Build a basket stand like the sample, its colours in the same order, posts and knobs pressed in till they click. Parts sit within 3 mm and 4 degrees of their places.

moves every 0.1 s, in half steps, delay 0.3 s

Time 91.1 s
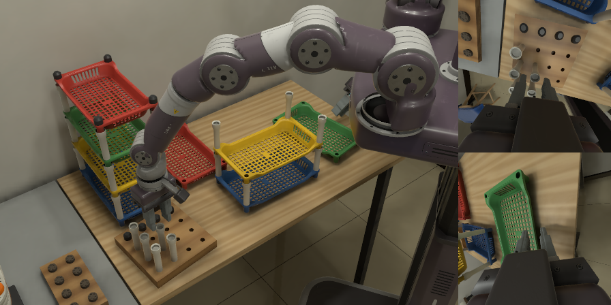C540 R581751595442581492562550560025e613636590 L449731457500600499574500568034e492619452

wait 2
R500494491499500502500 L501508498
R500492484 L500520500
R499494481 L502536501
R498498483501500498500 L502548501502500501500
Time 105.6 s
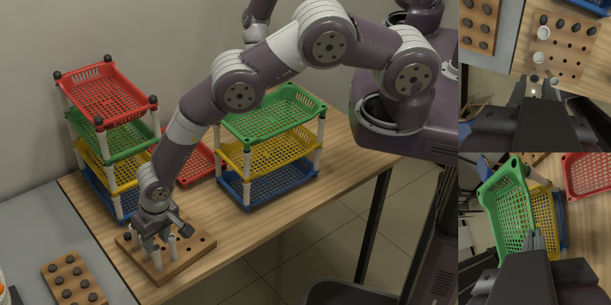C540 R510704542498581441454551572005e541596561 L449731441488598513573500568034e497618437

R502502501
hold
hold
hold
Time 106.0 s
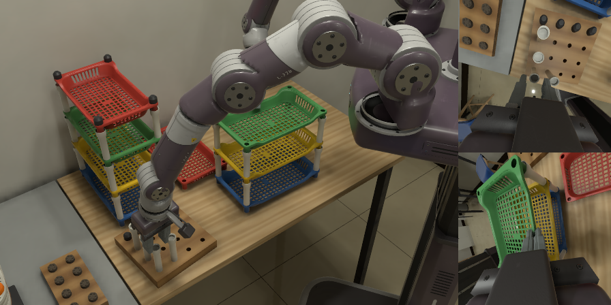C540 R510707542498581441454551572005e540599562 L449731441488598513573500568034e497618437

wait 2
R503500499500500500520 L501506503
R503498499 L500518504
L499534506
L496544507499502502500
L497538505
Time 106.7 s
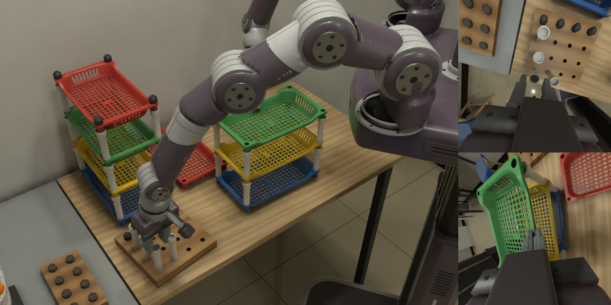C540 R510707542498581441454551572013e540599562 L449732441488598513573500568034e497619437

R503496502 L498524503499500502466
R504486509 L501510503
R504476518
R506464533499506497500
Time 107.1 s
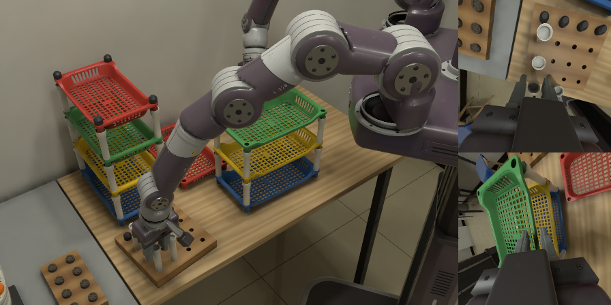C540 R510707542498581441454551572025e540599562 L448740442488598513574500567034e497628438

R515458550499514493500
R531468571497524489500
R546488586497530485500 L504498500
R559516586498532483500 L504488500
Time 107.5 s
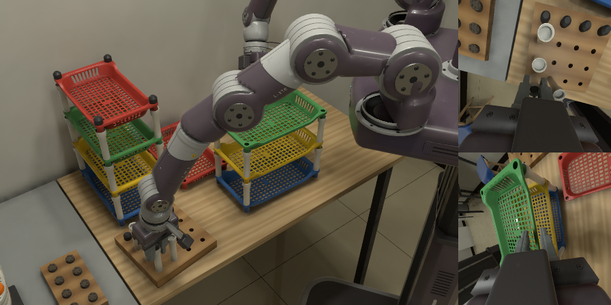C540 R511702546497581441455552573025e542595564 L448741442487598512574501568022e497629438

R566538579498532483500 L503470502500502500500
R569552569496532482500 L503442502500508500500
R572558564497532480500 L506418501499518497500
R570558555497528480500 L508404502499528497500
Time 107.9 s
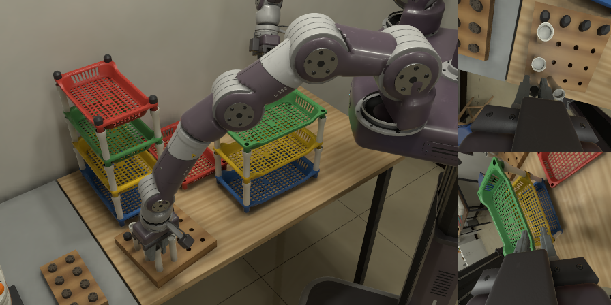C540 R521701565492580441480557580025e552595578 L448740442488598513574501567022e497626438

R566554546498524483500 L514398503501534498500
R549542532498518487500 L519398506500538500500
R531528518499512493500 L525398509501538498500
R517514507500506496500 L531400510499538497500
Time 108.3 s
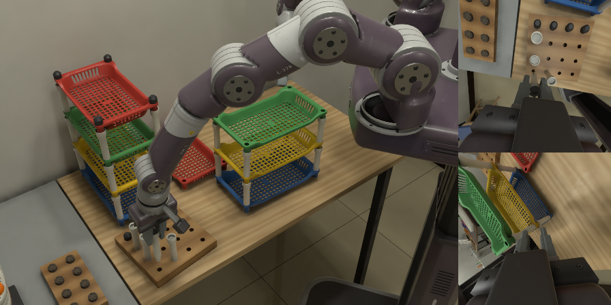C540 R534711576490580440503560580025e558603587 L448725443489599513581501558022e497613438

L538404514499540497500
L546410519501540498500
L555416524501538498500
L564424529501538498500
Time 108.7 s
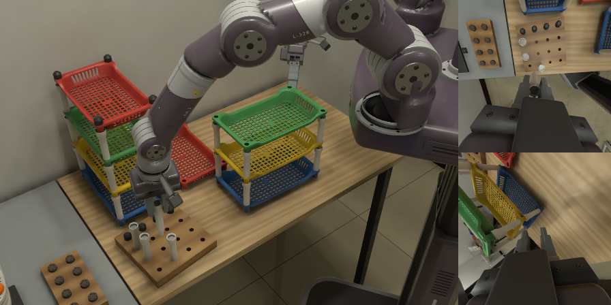C540 R541717581489579440515561578025e563609591 L453704445493599516594501534022e502594439

L572434536499538497500
L579448542499540497500
L584462547501540498500
L586478551501538498500
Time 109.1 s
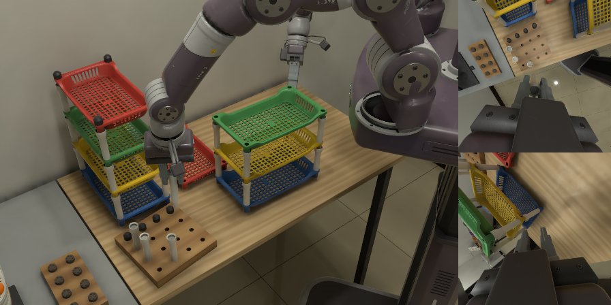C540 R541717581490579440515561578025e563609591 L464686450498599517600501506022e512577441

L587490554501538498500
L588500556501538498500
L586504560501538498500
L585506562501540498500
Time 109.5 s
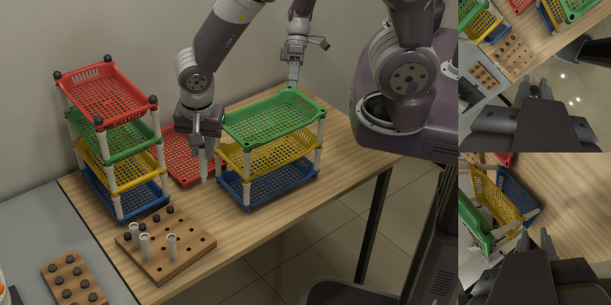C540 R541717581490579440515561578025e563609591 L481678460503599516598501478022e523567447

L583506561501540498500
L582504562501538498500
L581498564501538498500
L578486565501538498500
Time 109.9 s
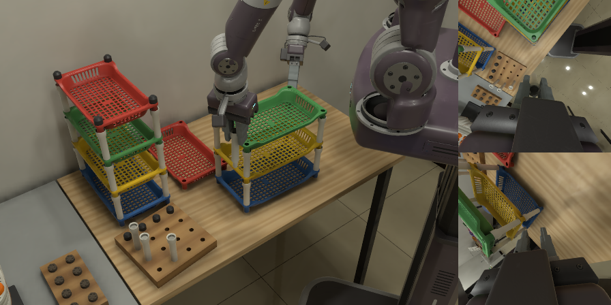C540 R541717581490579440515561578025e563609591 L498679473507599514587500451022e531564454

L574476565501538498500
L571468565503538499500
L571464565504538497500
L570466567502538497500
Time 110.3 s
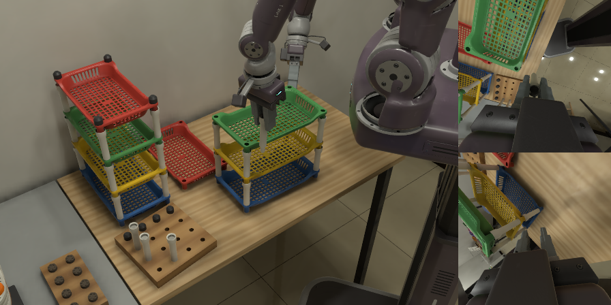C540 R541718581490579440515561578025e563609591 L515678487511599511571500429022e539562461

L571472565501538498500
L572482568501538498500
L574494569502540497500
L574508569502540497500
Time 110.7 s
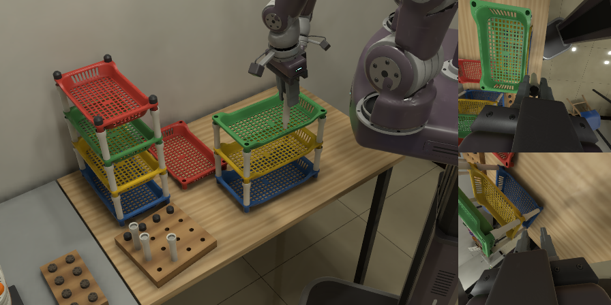C540 R541717581490579440515561578025e563609591 L529672502514599507548500412022e548558466

L573520566501538498500
L568530559503534499500
L561534551503532499500
L545528534501524498500
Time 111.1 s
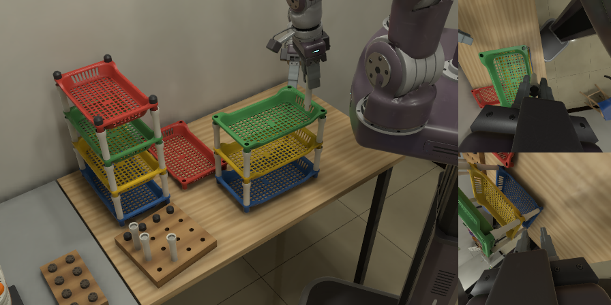C540 R541718581490579440515561578025e563609591 L544671517516599502521499402022e553560475

L528520520501516498500
L514510508
L504502500
hold
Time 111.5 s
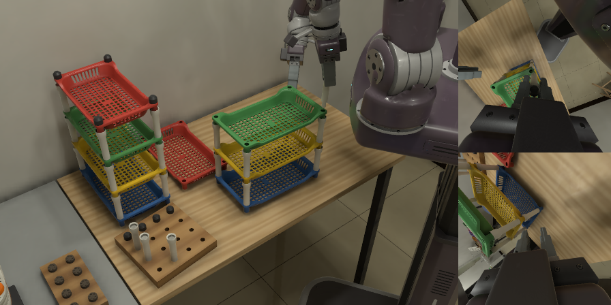C540 R541718581490579440515561578025e563609591 L556677528516599498499498400022e557566486

hold
hold
hold
hold
